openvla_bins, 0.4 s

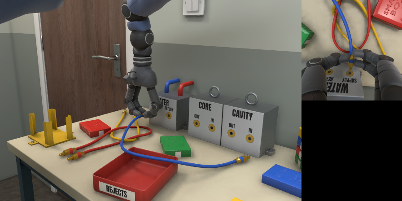R -25 54 1009, 1 96 27, -73 -18 66, 6, tips 0 -16 158, 15 10 161, -15 15 160. Camera 362, 0 -97 -26

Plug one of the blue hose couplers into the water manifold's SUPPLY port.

138 126 138 128 129 129 0 128 128 128 128 128 128 128 128 128
